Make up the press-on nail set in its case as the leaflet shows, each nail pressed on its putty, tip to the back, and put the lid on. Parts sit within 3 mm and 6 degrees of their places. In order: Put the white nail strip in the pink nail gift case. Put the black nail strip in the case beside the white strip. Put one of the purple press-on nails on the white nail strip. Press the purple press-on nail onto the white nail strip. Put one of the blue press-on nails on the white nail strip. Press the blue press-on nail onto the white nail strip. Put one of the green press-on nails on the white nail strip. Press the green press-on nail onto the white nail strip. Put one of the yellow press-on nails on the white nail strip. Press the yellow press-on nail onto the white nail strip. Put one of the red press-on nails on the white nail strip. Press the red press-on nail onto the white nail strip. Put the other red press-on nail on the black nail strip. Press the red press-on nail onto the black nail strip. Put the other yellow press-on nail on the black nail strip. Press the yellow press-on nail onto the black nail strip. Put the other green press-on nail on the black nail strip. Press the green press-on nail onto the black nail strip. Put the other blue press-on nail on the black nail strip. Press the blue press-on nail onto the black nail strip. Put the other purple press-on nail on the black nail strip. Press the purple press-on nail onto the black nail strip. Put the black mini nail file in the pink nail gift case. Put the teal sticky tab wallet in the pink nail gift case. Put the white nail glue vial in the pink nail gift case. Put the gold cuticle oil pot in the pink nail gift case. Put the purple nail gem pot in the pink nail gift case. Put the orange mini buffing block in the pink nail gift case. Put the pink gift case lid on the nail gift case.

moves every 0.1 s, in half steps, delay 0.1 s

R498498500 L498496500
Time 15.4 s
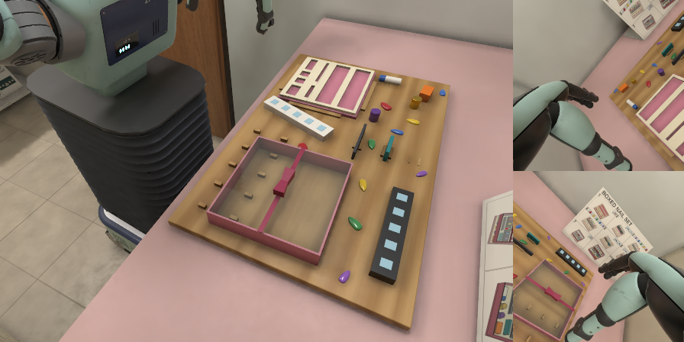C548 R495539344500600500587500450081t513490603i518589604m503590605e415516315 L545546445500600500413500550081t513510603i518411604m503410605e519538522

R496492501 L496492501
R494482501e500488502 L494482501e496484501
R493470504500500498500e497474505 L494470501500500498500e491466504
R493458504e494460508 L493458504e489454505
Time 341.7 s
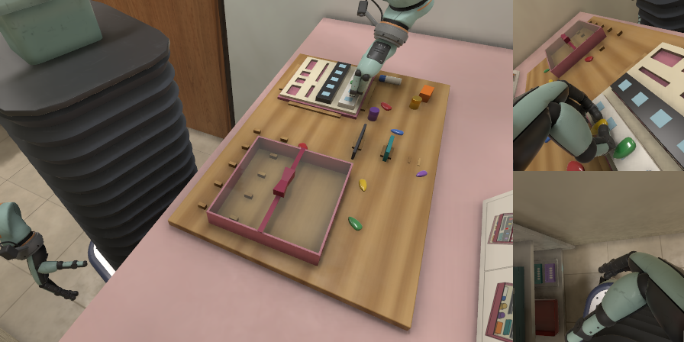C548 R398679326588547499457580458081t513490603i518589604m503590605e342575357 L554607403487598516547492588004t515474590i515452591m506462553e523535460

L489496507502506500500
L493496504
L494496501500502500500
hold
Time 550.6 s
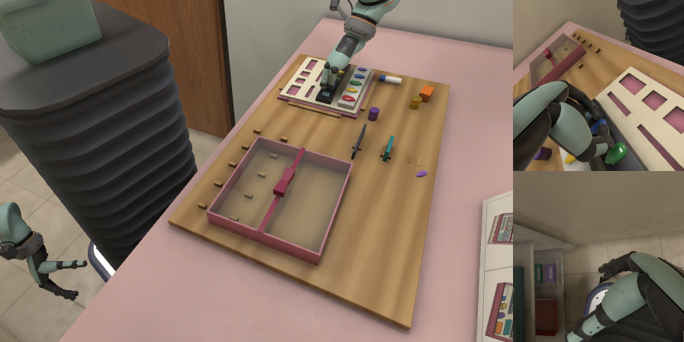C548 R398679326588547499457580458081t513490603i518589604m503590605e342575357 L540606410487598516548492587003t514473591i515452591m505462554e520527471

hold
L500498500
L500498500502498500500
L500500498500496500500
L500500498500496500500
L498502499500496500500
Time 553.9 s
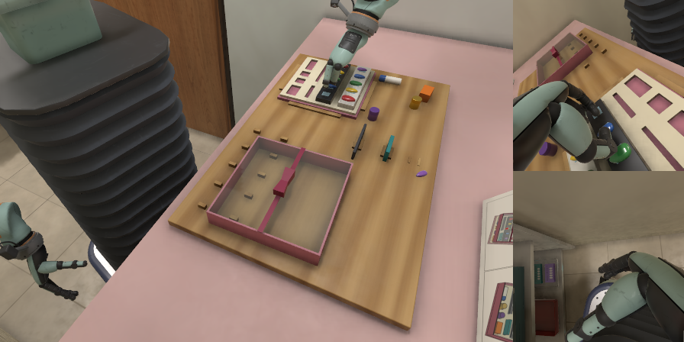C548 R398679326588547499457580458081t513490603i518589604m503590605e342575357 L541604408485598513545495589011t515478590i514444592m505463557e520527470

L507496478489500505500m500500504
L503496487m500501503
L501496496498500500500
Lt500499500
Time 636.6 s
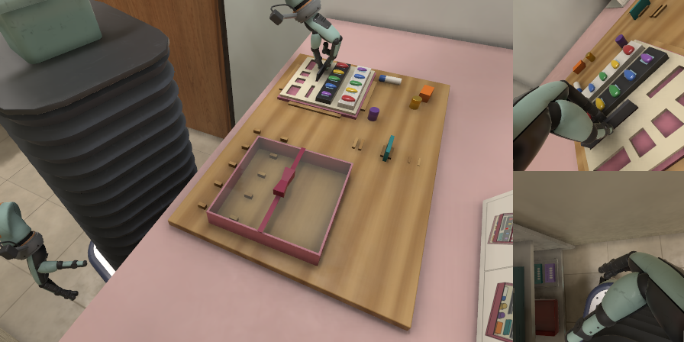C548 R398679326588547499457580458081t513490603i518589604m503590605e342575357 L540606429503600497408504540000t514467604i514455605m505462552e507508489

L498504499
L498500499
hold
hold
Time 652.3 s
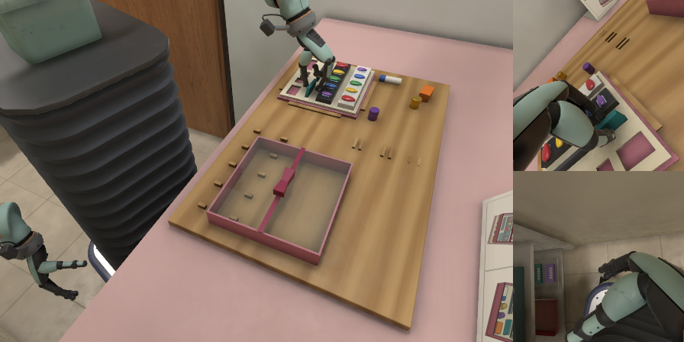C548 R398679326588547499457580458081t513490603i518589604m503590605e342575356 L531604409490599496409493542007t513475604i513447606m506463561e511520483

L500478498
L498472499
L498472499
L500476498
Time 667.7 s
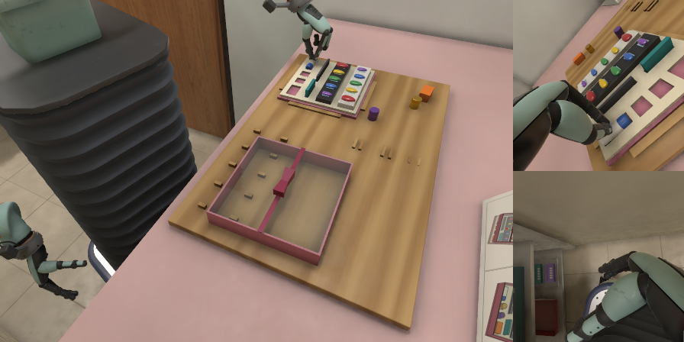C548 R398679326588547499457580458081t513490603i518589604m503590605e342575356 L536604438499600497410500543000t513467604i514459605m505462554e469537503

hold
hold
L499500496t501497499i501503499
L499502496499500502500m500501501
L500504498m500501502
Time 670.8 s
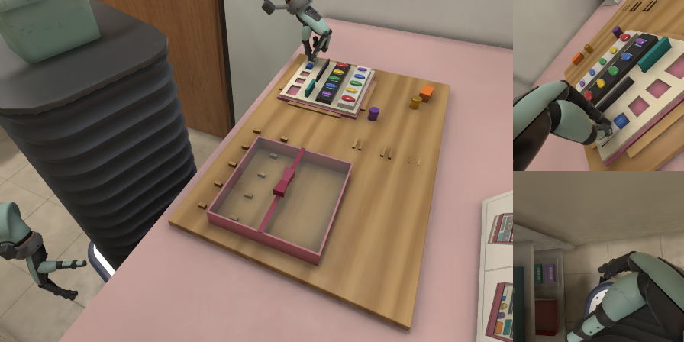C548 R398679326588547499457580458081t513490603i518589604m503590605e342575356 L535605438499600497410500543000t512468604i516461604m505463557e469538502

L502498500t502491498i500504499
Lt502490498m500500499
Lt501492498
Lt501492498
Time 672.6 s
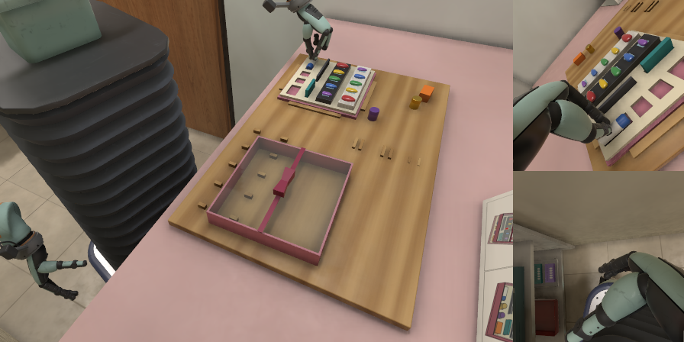C548 R398679326588547499457580458081t513490603i518589604m503590605e342575356 L535604438499600497410500543000t511467605i515459605m505463555e469537503

Lt501498499i500499500m500501503
Lt501499500i500497501
Lt501504500i499491502m500500503
Lt501510500i498484502m500500504
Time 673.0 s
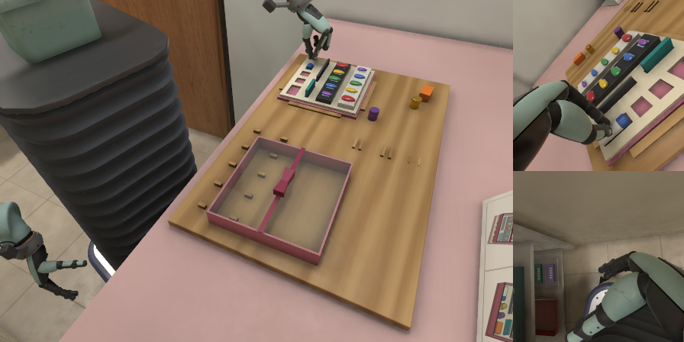C548 R398679326588547499457580458081t513490603i518589604m503590605e342575356 L535604438499600497410500543000t512470605i515456606m505463559e469537503

Lt501512500i499487500
Li499487499
hold
Li499495499
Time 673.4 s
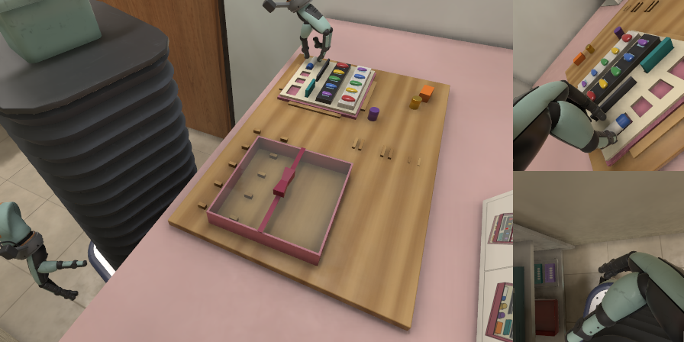C548 R398679326588547499457580458081t513490603i518589604m503590605e342575356 L535604438499600497410500543014t512480605i514443605m505464562e469537503

Li499498500
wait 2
L501494498t500499500
L501492498
L500486498
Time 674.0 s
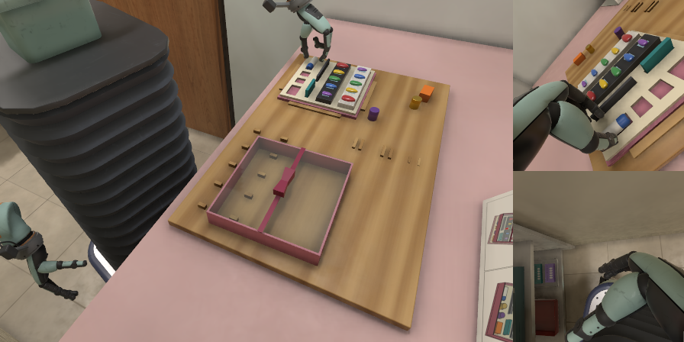C548 R398679326588547499457580458081t513490603i518589604m503590605e342575356 L536603438499600497410500543015t513480605i513441605m505464562e469537503

L500480498
L500476498
L500472500
L500474498
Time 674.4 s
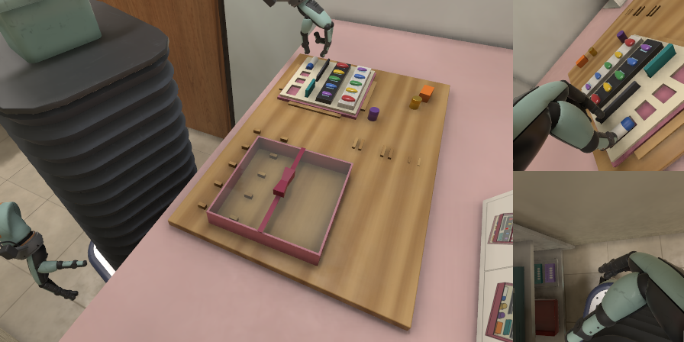C548 R398679326588547499457580458081t513490603i518589604m503590605e342575356 L535598438499600496410500543015t513480605i513441605m505464562e469534504

L501478498
L500486498
L500492498
hold
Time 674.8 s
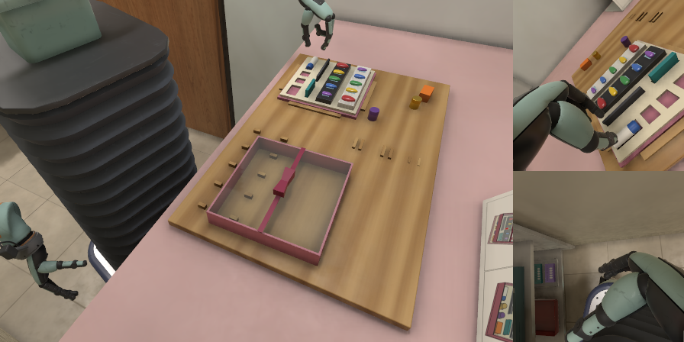C548 R398679326588547499457580458081t513490603i518589604m503590605e342575356 L535596438499600497410500543015t513480605i513441605m505464562e470532505

hold
L519498483500494500500t500502500i500498500
L539498466500488500500t500503500i500496500
L559498452502484500500t500503500
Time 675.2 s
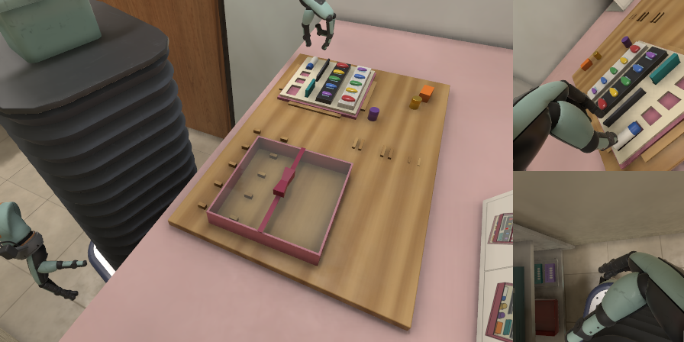C548 R397679326588547499457580458081t513490603i518589604m503590605e342575356 L538596436499600496408500540016t513480605i513440605m505464562e474536502

L572500440502480500500
L581500432502476500500
L584498429502474500500
L586498429502474500500i500501500
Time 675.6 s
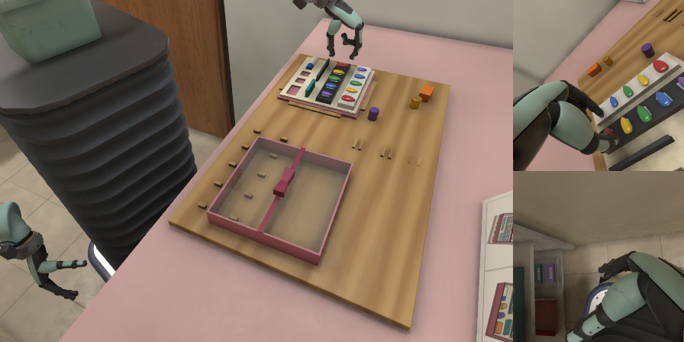C548 R398679326588547499457580458081t513490603i518589604m503590605e342575356 L557597421499600498403500523020t513483605i513437605m505464562e491547488

L584498429501474498500
L584498429503474497500
L582498430504474499500
L575500435502478500500
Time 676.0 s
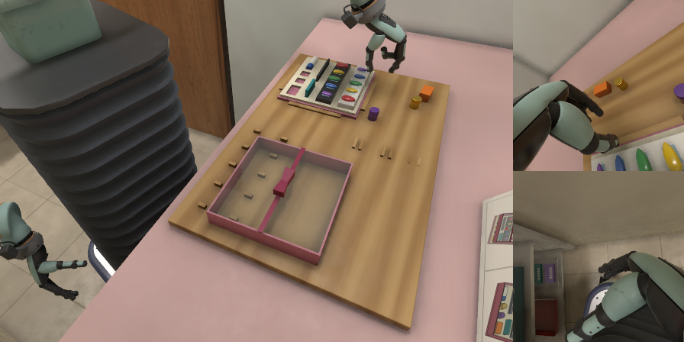C548 R398679326588547499457580458081t513490603i518589604m503590605e342575356 L575597406499600500400499503019t513483605i513438605m505464562e506556465

L564502446501482498500
L544506461500486498500
L527508475500490498500
L512506489
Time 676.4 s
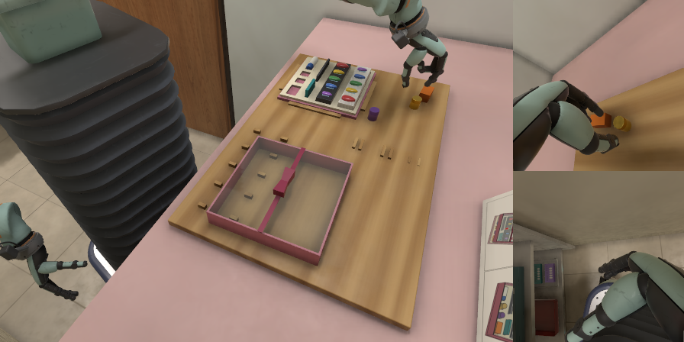C548 R398679326588547499457580458081t513490603i518589604m503590605e342575356 L586599397499600500400499493019t513483605i513438605m505464562e513557450

hold
hold
hold
hold
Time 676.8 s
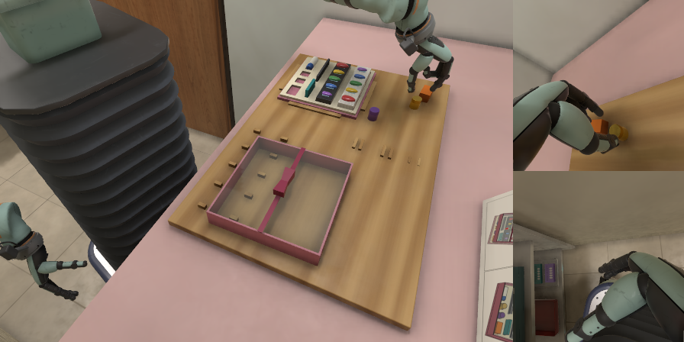C548 R398679326588547499457580458081t513490603i518589604m503590605e342575356 L587599397500600500400500491019t513483605i513438605m505464562e513557449

hold
L499496502
L497496503
hold
hold
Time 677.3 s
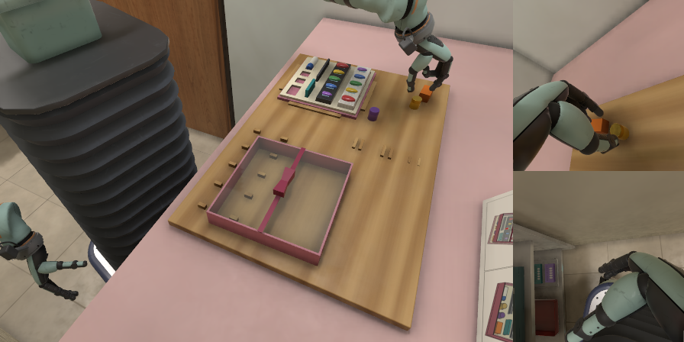C548 R398679326588547499457580458081t513490603i518589604m503590605e342575356 L587599397500600500400500491019t513483605i513438605m505464562e512557450

hold
L500506500
L500516500
L498520500
L498518500
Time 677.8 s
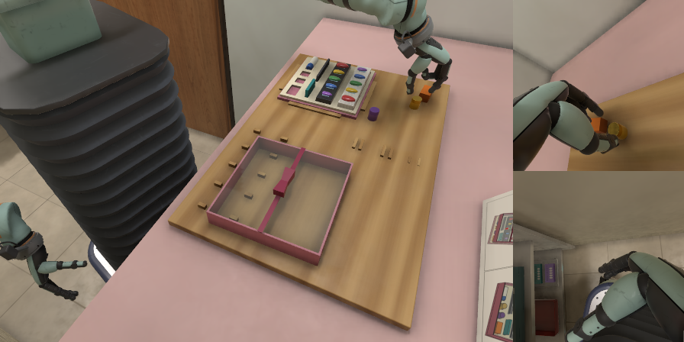C548 R398679326588547499457580458081t513490603i518589604m503590605e342575356 L587602397500600500400500491019t513483605i513438605m505464562e512558449

L500516500
L500512500
L498508500
L498504500
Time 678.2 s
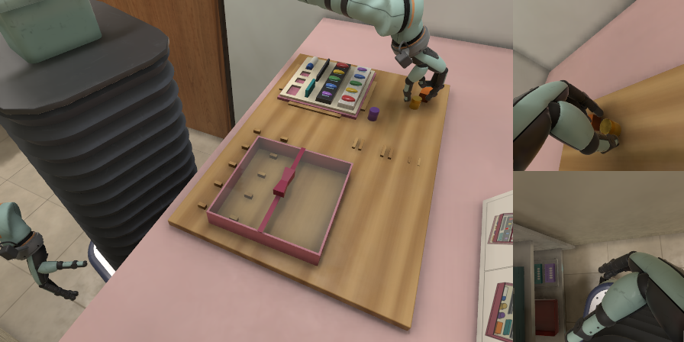C548 R398679326588547499457580458081t513490603i518589604m503590605e342575356 L587606397500600500400500491019t513483605i513438605m505464562e511558449

hold
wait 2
Lt500494500i500506500
hold
Li500506500
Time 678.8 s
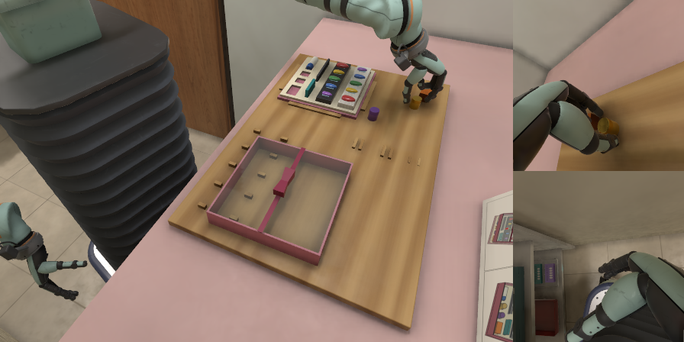C548 R398679326588547499457580458081t513490603i518589604m503590605e342575356 L587607397500600500400500491015t513480605i513441606m505464562e511558449

Lt500495500i500506500
Lt500496500i500506500
Lt500495500i500506500
Lt500497499i500504499
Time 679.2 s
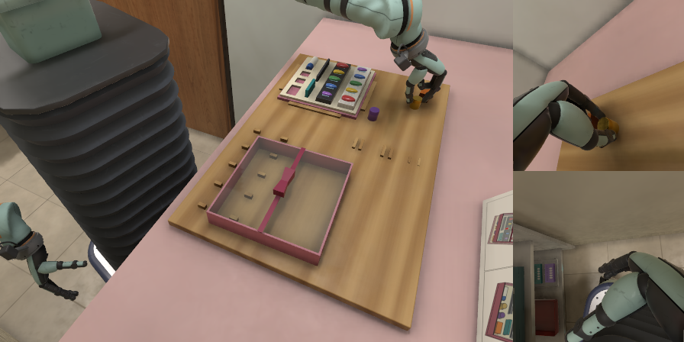C548 R398679326588547499457580458081t513490603i518589604m503590605e342575356 L587607397500600500400500491008t513476605i513446606m505464562e511558449

Lt501493498i501507498m500500499
Lt501491497i502509497m500500497
hold
Lt500490497i501510497m500500497
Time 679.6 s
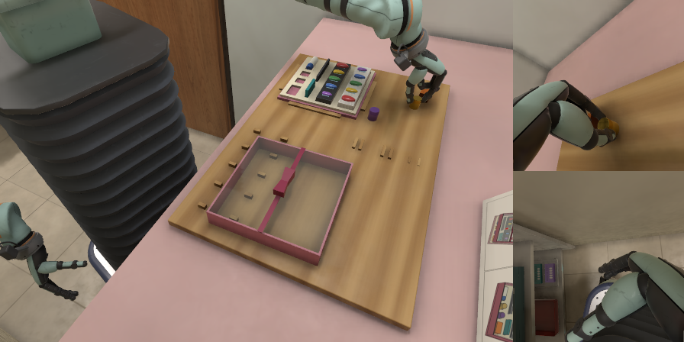C548 R398679326588547499457580458081t513490603i518589604m503590605e342575356 L587607397500600500400500491007t513475605i513448606m505463560e511558449

Lm500500497
Lt501490498
hold
Lm500500497
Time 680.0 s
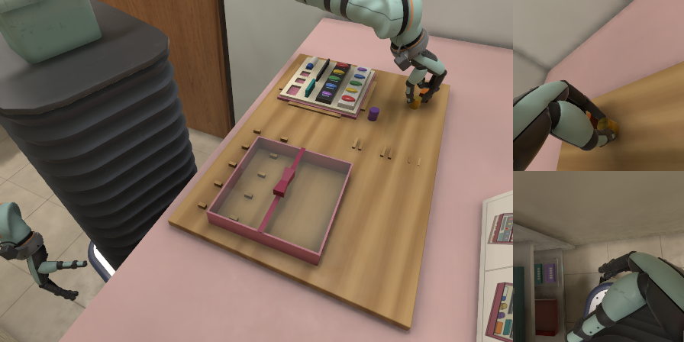C548 R398679326588547499457580458081t513490603i518589604m503590605e342575356 L587607397500600500400500491007t512475605i513448606m505463557e511558449

hold
hold
L498494500m500500498
L498490500
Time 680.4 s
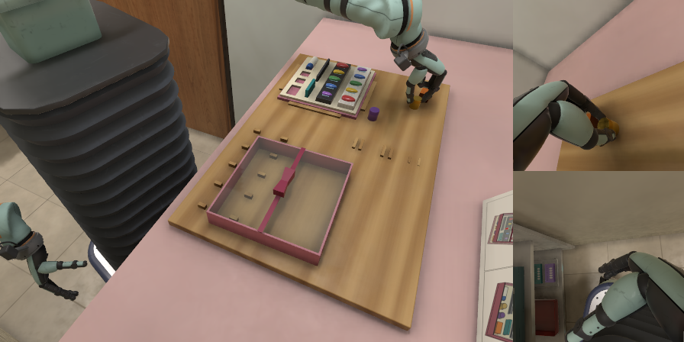C548 R398679326588547499457580458081t513490603i518589604m503590605e342575356 L587607397500600500400500492007t513475605i513448606m505463555e511558449

L498484500
L498480499
L500476498
L500472500
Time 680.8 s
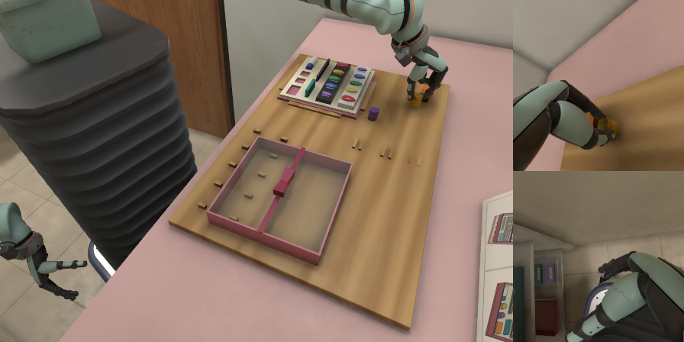C548 R398679326588547499457580458081t513490603i518589604m503590605e342575356 L587604397500600500400500492007t513475605i513448606m505463553e512558449

L498474500
L498478500
hold
hold
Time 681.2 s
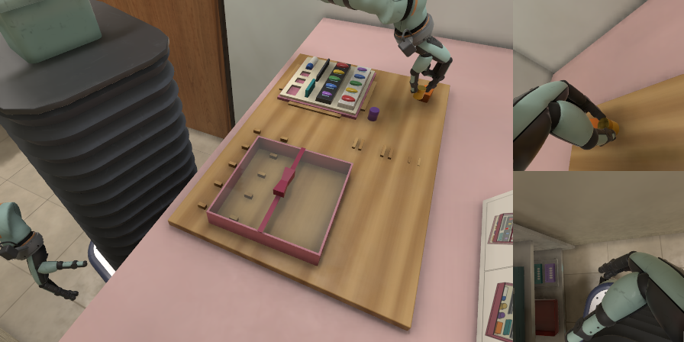C548 R398679326588547499457580458081t513490603i518589604m503590605e342575356 L587599397500600500400500492007t513475605i513448606m505463553e512557450

hold
L489480505500504500500
L474468512500510500500
L450474524500520500500e480490562
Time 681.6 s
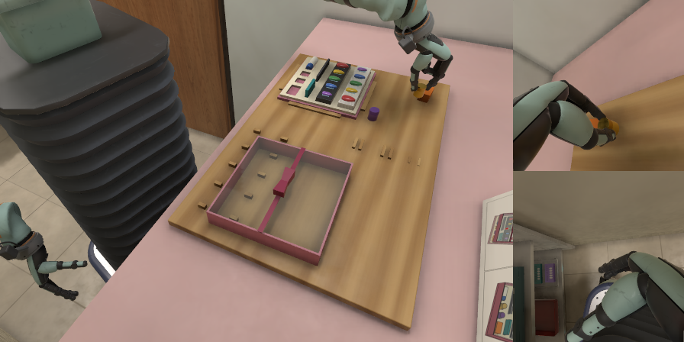C548 R398679326588547499457580458081t513490603i518589604m503590605e342575356 L584596398500600500400500495007t513475605i513448606m505463553e511557453

L430484535500530500500e466486586
L417492542500534500500e457482596
L412496545500536500500e451476598
L410498545500538502500e448468594
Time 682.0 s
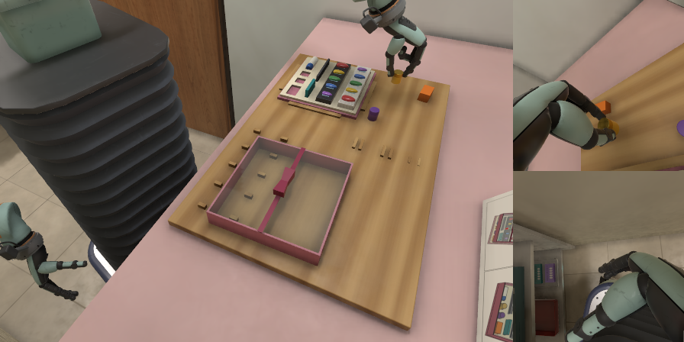C548 R398679326588547499457580458081t513490603i518589604m503590605e342575356 L568594407501600500402501519007t513475605i513448606m505463553e502553473

L409498544500540502500
L411498543500540502500
L411498543500540502500
L411500543500538502500
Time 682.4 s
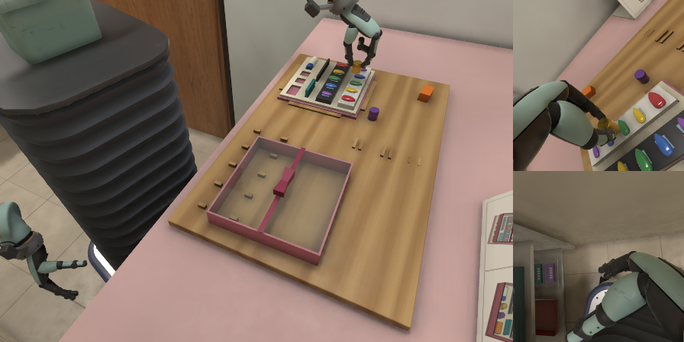C548 R398679326588547499457580458081t513490603i518589604m503590605e342575356 L551594416501600500410501544007t513475605i513448606m505463553e490543491

L411502543500538502500
L421508539500534502500
L435516531500528502500
L461524519500518502500
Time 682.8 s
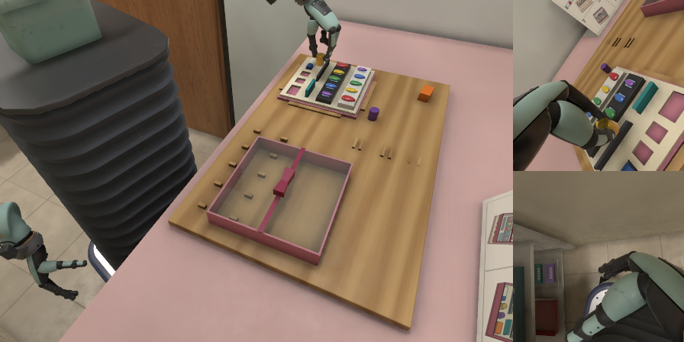C548 R398679326588547499457580458081t513490603i518589604m503590605e342575356 L533596425501600500425500566007t513475605i513448606m505463553e478532502

L485526508
L496516501500502502500
L500504498
hold
